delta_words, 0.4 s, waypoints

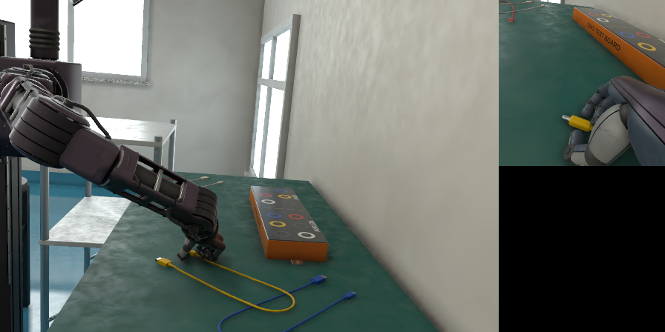R -87 378 880, -40 86 31, 61 0 79, 11, tips 15 23 90, 14 56 91, 5 36 62, -8 34 56, -18 33 50. Base. Camera 376, 2 20 98, 100 -9 0

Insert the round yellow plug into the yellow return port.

R right 0 tipaway 0 close 8t500505500i500495500m499500500r500500500l500500500 B500500500
